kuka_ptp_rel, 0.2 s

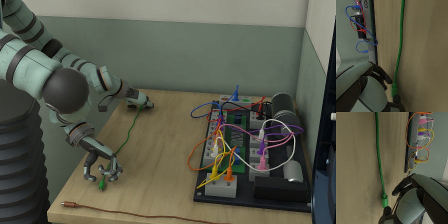R joints 64 39 -107 115 81 -143 151, 350 -241 855, -7 -69 -72, 99 -10 0, 16, tips 14 20 90, 14 60 91, 5 36 62. L joints 25 33 -50 100 13 -99 59, 471 242 845, 17 67 -72, -97 25 -1, 16, tips 14 -19 91, 14 -59 92, 6 -37 62. Torso joints 331. Base. Camera 404 -1253 1484, 10 91 -40, 99 -10 1

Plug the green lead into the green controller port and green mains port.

R: PTP_REL {A1 -1.02, A2 -0.82, A3 -0.22, A4 -1.83, A5 -1.81, A6 1.36, A7 -1.22}
L: PTP_REL {A1 0.00, A2 -0.16, A3 -0.30, A4 -0.71, A5 -0.48, A6 0.62, A7 0.16}
L: GRIP(15.8)
